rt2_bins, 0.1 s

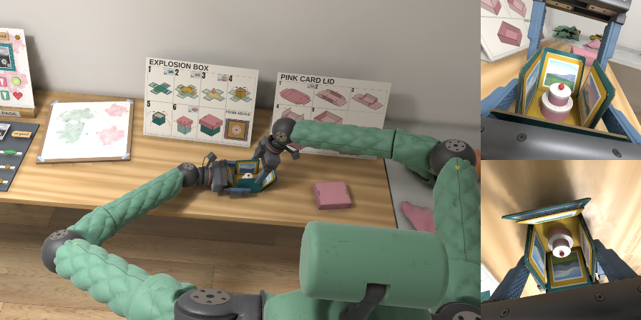R 792 135 76, -6 37 -93, -99 -17 0, 87. L 784 173 39, 16 -97 -16, -99 -17 0, 110. Base. Camera -249 225 1314, 66 -2 -75, 4 -100 6

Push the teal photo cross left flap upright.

0 128 128 128 128 128 128 53 129 122 128 128 128 128 0 128 128 128
